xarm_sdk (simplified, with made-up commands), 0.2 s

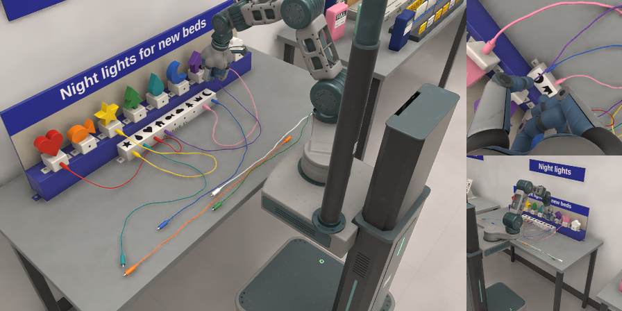R 612 -97 134, 28 1 -96, -18 98 -4, 18, tips 0 -39 157, -16 0 127, 0 -2 144, 22 0 96. Base. Camera -391 924 1056, 49 -56 -67, -75 -66 0
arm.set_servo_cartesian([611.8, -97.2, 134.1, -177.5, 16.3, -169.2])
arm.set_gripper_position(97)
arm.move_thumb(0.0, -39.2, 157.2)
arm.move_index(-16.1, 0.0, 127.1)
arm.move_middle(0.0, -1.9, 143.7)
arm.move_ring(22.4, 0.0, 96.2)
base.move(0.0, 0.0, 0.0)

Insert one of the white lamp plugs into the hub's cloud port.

arm.set_servo_cartesian([573.7, -64.6, 132.5, -175.2, 15.7, -160.0])
arm.set_gripper_position(19)
arm.move_thumb(0.0, -39.8, 156.6)
arm.move_index(-17.2, 0.0, 127.1)
arm.move_middle(0.0, -10.0, 136.4)
arm.move_ring(23.4, 0.0, 98.7)
